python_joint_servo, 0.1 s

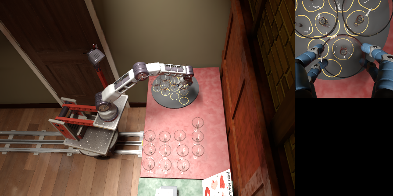R joints -28 50 68 16 67 -20, 884 381 115, -17 19 -97, 74 67 0, 76, tips 19 -48 147, 18 43 147, -18 43 147, -18 -44 147. Torso joints 312. Base. Camera 1168 -876 1852, -27 50 -82, 95 28 -13
arm.servo_j([-0.496, 0.869, 1.184, 0.274, 1.169, -0.356])
arm.gripper.move(0.076)
arm.move_thumb(0.019, -0.048, 0.147)
arm.move_index(0.018, 0.043, 0.147)
arm.move_middle(-0.018, 0.043, 0.147)
arm.move_ring(-0.018, -0.044, 0.147)
torso.move(0.312)
base.move(0.000, 0.000, 0.000)

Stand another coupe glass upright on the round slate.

arm.servo_j([-0.496, 0.870, 1.186, 0.275, 1.165, -0.357])
arm.gripper.move(0.077)
arm.move_thumb(0.019, -0.049, 0.147)
arm.move_ring(-0.018, -0.045, 0.146)
